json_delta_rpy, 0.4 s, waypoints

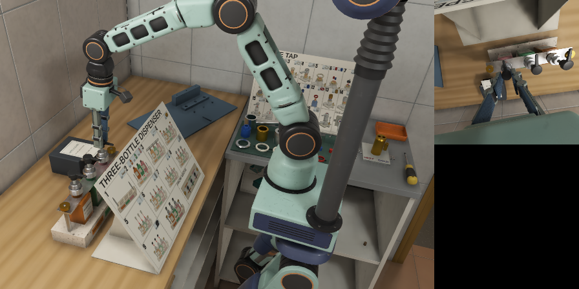R 570 98 1062, 10 2 -100, -17 99 1, 24. Base. Camera -11 902 1722, 23 -79 -57, -95 -32 7

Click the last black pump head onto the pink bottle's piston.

{"arm": {"position": {"x": -0.2, "y": 0.2, "z": -12.6}, "rotation": {"roll": -0.1, "pitch": 0.5, "yaw": 0.0}, "grip": 0.10}}
